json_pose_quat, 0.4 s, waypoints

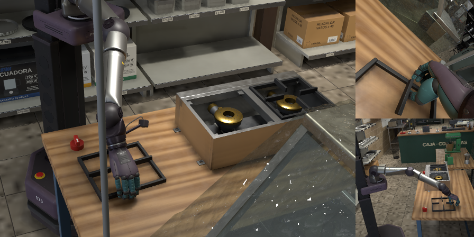R 719 -403 15, 0 0 -100, 93 -38 0, 32, tips 15 23 124, 21 70 125, 4 70 125, -13 70 121, -28 73 109. Base. Camera 1596 -1297 1126, -51 65 -56, 77 64 4
{"arm": {"position": [0.719, -0.403, 0.015], "rotation": [0.002, 0.830, 0.558, -0.001], "gripper": 0.032, "thumb": [0.015, 0.023, 0.124], "index": [0.021, 0.070, 0.125], "middle": [0.004, 0.070, 0.125], "ring": [-0.013, 0.070, 0.121], "little": [-0.028, 0.073, 0.109]}, "base": [0.000, 0.000, 0.000]}

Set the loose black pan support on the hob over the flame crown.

{"arm": {"position": [0.718, -0.403, 0.014], "gripper": 0.019, "thumb": [0.015, 0.029, 0.124], "index": [0.021, 0.063, 0.125], "middle": [0.004, 0.061, 0.125], "ring": [-0.013, 0.061, 0.121], "little": [-0.028, 0.064, 0.109]}}
